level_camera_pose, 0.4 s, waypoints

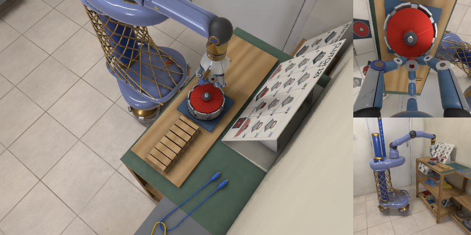R 83 889 551, -1 100 1, -50 -1 87, 26, tips 0 -22 145, 18 10 145, -18 10 145. Base. Camera 1838, -4 91 41, 100 5 0
R521722388499600501450499587026t500500500i500500500m500500500 B500500500

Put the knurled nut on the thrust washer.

R516723376499600500450499587011t500511495i486492493m514492493
